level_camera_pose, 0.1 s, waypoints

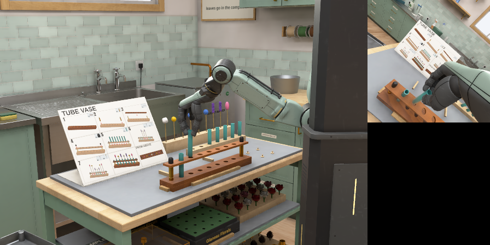R 19 386 1585, -3 100 4, -76 -5 64, 9, tips 20 42 149, 31 69 150, 8 70 149, -13 52 67. Base. Camera 592, 0 22 98, 100 1 0
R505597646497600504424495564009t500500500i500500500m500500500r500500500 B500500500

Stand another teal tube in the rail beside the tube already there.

R505599646497600504424495564000t500509498i499496498m500497499r500499500
